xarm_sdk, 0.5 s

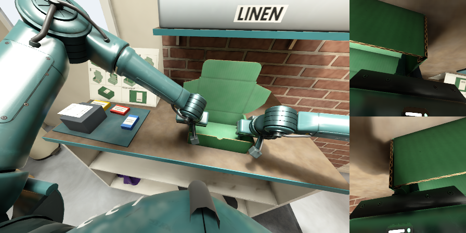R 473 -214 21, 51 -2 -86, 5 100 1, 9. L 485 4 37, 55 -2 -84, 4 100 0, 12. Base. Head 10 42. Camera 110 14 407, 73 13 -67, 17 -99 0
right.set_servo_cartesian([472.5, -214.3, 21.4, 179.5, 30.6, 177.0])
right.set_gripper_position(71)
left.set_servo_cartesian([485.4, 4.1, 37.0, -179.8, 33.3, 177.7])
left.set_gripper_position(91)
base.move(0.0, 0.0, 0.0)
head.move(9.9, 42.0)

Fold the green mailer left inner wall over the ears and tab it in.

right.set_servo_cartesian([474.3, -216.3, 16.2, 179.1, 32.1, 176.8])
right.set_gripper_position(0)
left.set_servo_cartesian([487.2, 9.1, 17.2, -180.4, 32.9, 178.0])
left.set_gripper_position(62)
